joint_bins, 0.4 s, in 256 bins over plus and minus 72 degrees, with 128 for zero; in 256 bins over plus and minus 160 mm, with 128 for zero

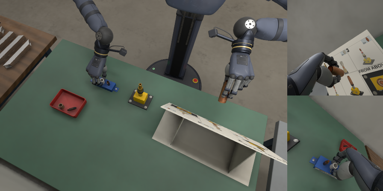R joints 75 65 -103 114 33 -57 81, 516 -299 40, 0 0 -100, 99 -17 0, 13, tips 15 34 124, 23 62 125, 6 61 126, -10 40 61, -21 39 55. L joints 85 62 -91 138 19 -84 89, 519 219 244, 47 6 -88, -87 -12 -47, 20, tips 15 -27 124, 24 -63 125, 7 -61 125, -10 -43 56, -22 -42 51. Torso joints 774. Camera 909 49 830, -43 -15 -89, -33 94 0

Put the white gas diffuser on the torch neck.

135 131 133 134 138 121 122 1 128 129 128 128 128 128 128 128 128 128 128 127 127 128 126 128 128 128 128 128 128 128 14 128 128 128 128 128 128 128 128 128 128 128 128 128 128 128 128
